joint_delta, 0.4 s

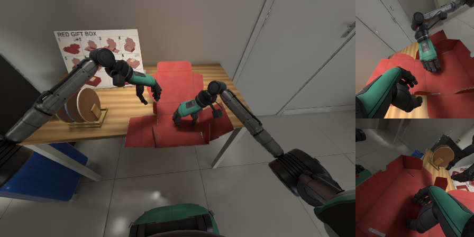R joints 41 28 -31 93 70 -84 -54, 498 -98 777, 1 0 -100, 7 100 0, 46, tips 15 15 124, 21 74 125, 4 79 125, -13 78 122, -28 80 109. L joints 67 31 -50 88 79 -73 -26, 560 50 885, -2 -5 -100, -36 93 -4, 33, tips 15 -24 124, 21 -71 125, 4 -71 125, -12 -70 122, -28 -72 109. Torso joints 203. Base. Camera 155 -9 1246, 63 -9 -77, -12 -99 2

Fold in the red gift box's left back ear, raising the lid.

R496499495487495503491485t500506500i500498500m500496500r500500500l500499500 L552396488252603382328496t499499500i500502500m500502501r500501500l500501500 B500500500
